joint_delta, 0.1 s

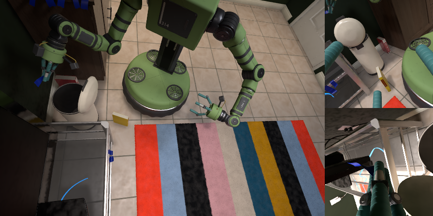R joints 26 10 24 113 11 -98 34, 557 -394 643, 70 -11 -71, -61 -61 -50, 3. L joints -10 61 -16 83 -34 91 -114, 295 261 550, -9 -99 -7, -100 8 5, 102. Torso joints 404. Camera 785 84 1318, -44 3 -90, -36 91 21

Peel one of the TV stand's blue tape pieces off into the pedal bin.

R496517559491523480427497 L499501501502501499501500
